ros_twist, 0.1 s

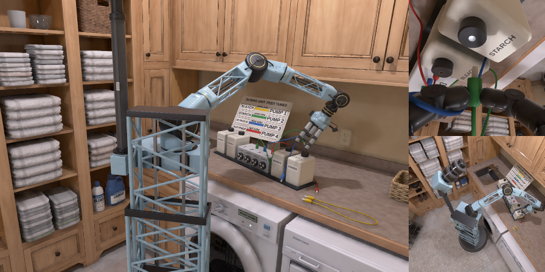R 487 -587 1222, 11 52 -85, -98 20 -1, 10, tips 0 -20 158, 30 95 177, 0 13 161, -30 95 176. Base. Camera -1172 -322 1669, 95 16 -27, 18 -98 2

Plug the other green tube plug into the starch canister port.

twist: {linear: {x: 0.020, y: -0.021, z: -0.056}, angular: {x: 0.13, y: 0.02, z: 0.02}}
gripper: {position: 0.000}
thumb: {thumb_x: 0.000, thumb_y: 0.000, thumb_z: 0.000}
index: {index_x: 0.000, index_y: 0.000, index_z: 0.000}
middle: {middle_x: 0.000, middle_y: 0.000, middle_z: 0.000}
ring: {ring_x: 0.000, ring_y: 0.000, ring_z: 0.000}
cmd_vel: {linear: {x: 0.000, y: 0.000}, angular: {z: 0.00}}
